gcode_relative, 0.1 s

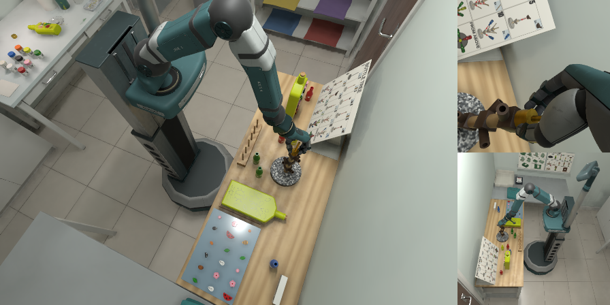R 584 32 257, 9 -29 -95, 89 45 -5, 20, tips 15 29 124, 21 64 125, 5 64 125. Base. Camera 550 -421 1163, -21 35 -91, 91 41 -6

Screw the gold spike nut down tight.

G91 G1 X1.0 Y-0.2 Z0.7 A6.3 B1.8 C-10.1 S5.7
